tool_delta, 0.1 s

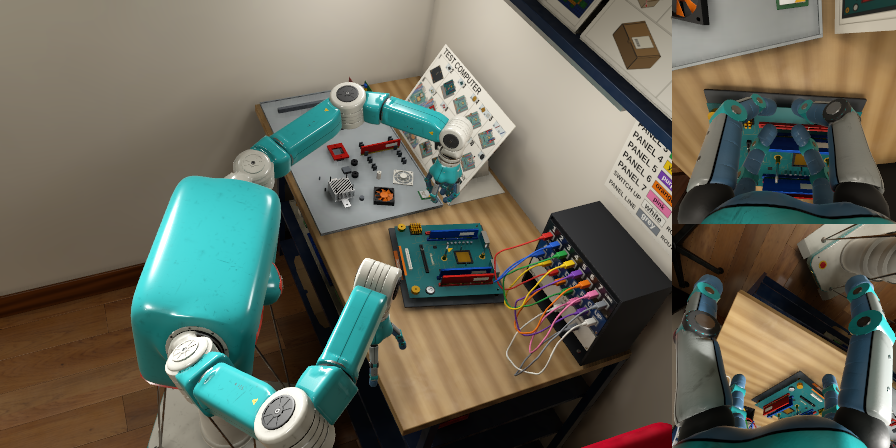R 119 1085 670, 0 100 -1, -14 1 99, 126, tips 0 -73 123, 72 0 123, 0 72 123, -72 0 123. L 349 1211 1236, -2 100 -1, 59 2 81, 24, tips 0 19 123, 19 0 123, 0 -19 123, -19 0 123. Base. Camera 1326, 4 73 68, 100 -5 0

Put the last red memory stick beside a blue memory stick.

R500500500r500500500 L548528506499500496501t500500500i500500500m500500500r500500500 B500500500
